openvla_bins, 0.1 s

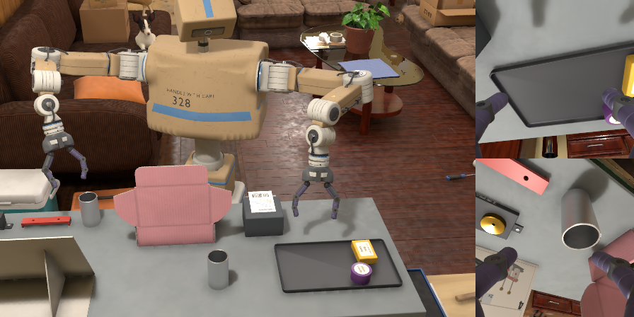R -524 64 1777, 24 96 16, 83 -29 48, 75, tips 0 -46 146, 0 46 147. L 232 164 1718, -5 98 17, 99 6 -8, 96, tips 0 56 146, 0 -56 147. Base. Camera 1142, 0 -85 -52

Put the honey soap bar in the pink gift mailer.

128 128 128 128 128 128 152 128 128 128 128 128 128 149 132 124 127 122 124 194 128 128 128 128 128 128 128 128 128
